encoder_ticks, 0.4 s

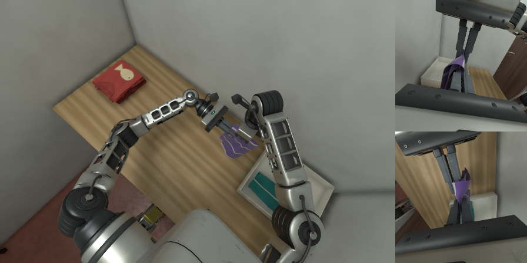R joints 99 -5 -82 50 -90 105 -35, 514 28 1070, -2 -7 -100, 100 0 -2, 6. L joints 46 32 -36 80 -52 67 -73, 510 62 1045, 0 -100 -7, -100 0 0, 3. Torso joints 418. Base. Camera 224 61 1653, 31 16 -94, 63 -77 8
3174,1993,1118,2613,1028,3247,1647,6,2567,2416,1634,2955,1459,2815,1218,3,418,0,0,2048

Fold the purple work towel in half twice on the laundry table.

3174,1993,1116,2615,1026,3246,1648,11,2567,2416,1633,2956,1460,2817,1217,5,418,0,0,2048
